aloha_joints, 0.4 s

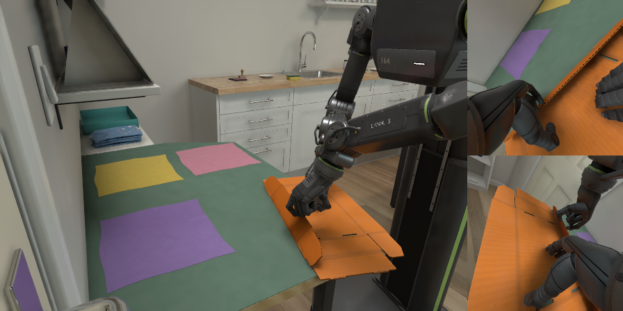R joints 2 17 -51 109 6 -59 10, 345 34 13, 2 1 -100, 71 70 2, 81, tips 13 -7 103, 18 89 104, 3 90 105, -10 90 102, -24 88 86. L joints 68 42 -111 107 33 -55 80, 439 134 40, -20 4 -98, -96 18 21, 25, tips 13 -12 90, 14 -62 91, 6 -37 63, -8 -33 56, -18 -33 50. Torso joints 799. Base. Camera 768 672 435, -24 -90 -37, -97 26 -1
[1.195, 0.730, -1.939, 1.868, 0.583, -0.962, 1.390, 0.32, 0.013, -0.012, 0.090, 0.014, -0.062, 0.091, 0.006, -0.037, 0.063, -0.008, -0.033, 0.056, -0.018, -0.033, 0.050, 0.042, 0.291, -0.887, 1.900, 0.102, -1.035, 0.177, 1.00, 0.013, -0.007, 0.103, 0.018, 0.089, 0.104, 0.003, 0.090, 0.105, -0.010, 0.090, 0.102, -0.024, 0.088, 0.086, 0.799, 0.000, 0.000, 0.000]

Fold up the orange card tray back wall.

[1.237, 0.695, -1.947, 1.793, 0.660, -0.915, 1.344, 0.32, 0.013, -0.012, 0.090, 0.013, -0.063, 0.091, 0.005, -0.037, 0.063, -0.008, -0.033, 0.055, -0.018, -0.033, 0.050, 0.052, 0.280, -0.889, 1.868, 0.113, -1.055, 0.175, 0.99, 0.013, -0.006, 0.103, 0.017, 0.089, 0.104, 0.001, 0.083, 0.108, -0.010, 0.090, 0.102, -0.023, 0.087, 0.086, 0.799, 0.000, 0.000, 0.000]
